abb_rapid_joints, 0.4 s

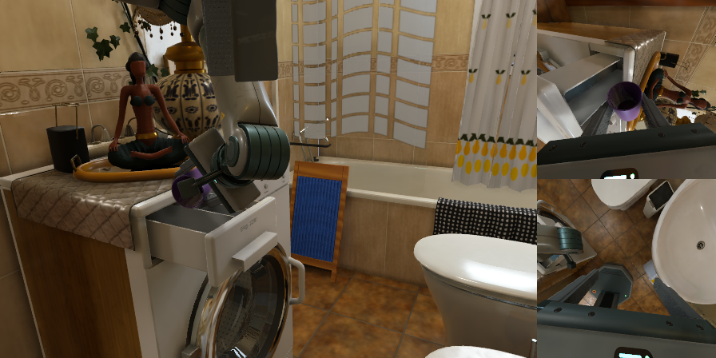R joints 89 35 -79 124 95 -99 89, 483 -129 1101, 0 0 -100, 0 -100 0, 128. L joints 82 11 -133 90 -86 110 124, 462 284 879, -30 86 -41, -48 24 84, 60. Torso joints 788. Camera 430 -424 1100, 23 93 -29, 97 -26 -4
T_ROB_R: MoveAbsJ [89.2,35.1,-78.8,123.8,95.3,-99.3,89.0], vmax, fine, tool0;
T_ROB_R: g_MoveTo 128.0;
T_ROB_L: MoveAbsJ [82.4,11.1,-132.8,90.4,-85.7,110.3,124.3], vmax, fine, tool0;
T_ROB_L: g_MoveTo 59.8;
Set_torso [788.1];

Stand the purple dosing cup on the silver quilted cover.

T_ROB_L: MoveAbsJ [81.8,11.8,-131.6,90.6,-86.7,111.3,82.4], vmax, fine, tool0;
T_ROB_L: g_MoveTo 42.5;
